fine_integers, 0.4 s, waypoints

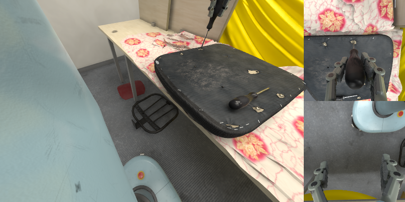R 217 -242 718, 0 0 -100, 0 100 0, 104. L 675 396 967, 4 1 -100, 96 -26 4, 30. Camera 117 63 1078, 35 52 -78, 83 -55 0
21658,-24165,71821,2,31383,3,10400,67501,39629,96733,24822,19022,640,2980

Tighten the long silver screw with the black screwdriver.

21675,-24137,71820,3,31386,1,10400,67473,39838,96557,24664,19174,540,2797
